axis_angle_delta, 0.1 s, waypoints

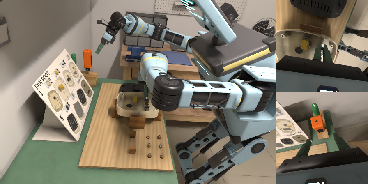R 674 -345 1035, 52 -4 -85, -8 -100 0, 76. L 406 -45 914, -1 -9 -100, -100 7 0, 8. Base. Camera 572 849 1450, -11 -86 -50, -99 8 9

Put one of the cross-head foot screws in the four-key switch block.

right position: 0.0 0.0 0.0; rotation: -0.08 -0.18 0.98 0.6
left position: 0.0 0.2 -0.7; rotation: -0.10 0.69 0.71 0.4; gripper: 0.0
base: 0.0 0.0 0.0
